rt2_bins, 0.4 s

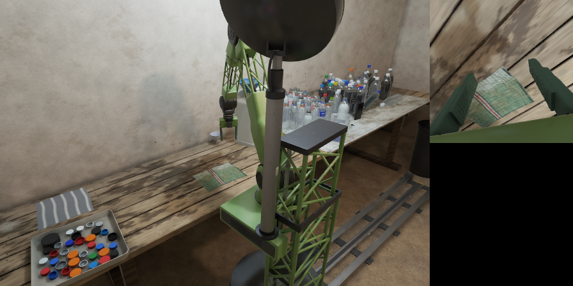R 601 -231 847, 0 0 -100, -55 -83 0, 82. Base. Camera -536 836 1569, 69 -58 -43, -65 -76 -4

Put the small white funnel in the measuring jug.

0 139 123 128 127 126 135 6 128 128 128
